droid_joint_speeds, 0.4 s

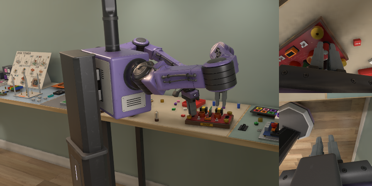R joints 130 77 58 128 -44 -110 48, 390 -290 184, 0 0 -100, 59 -81 0, 16. L joints 98 14 69 98 -70 -80 98, 462 -21 52, 15 -2 -99, 16 99 1, 14. Torso joints 723. Base. Camera -509 -1185 600, 48 83 -28, 86 -51 -5

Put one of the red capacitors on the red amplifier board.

[-0.01, -0.01, 0.00, -0.02, -0.01, 0.01, -0.02, 0.83, -0.05, 0.00, 0.03, -0.02, -0.04, -0.02, 0.00, 1.00, 0.001, 0.000, 0.000, 0.000]
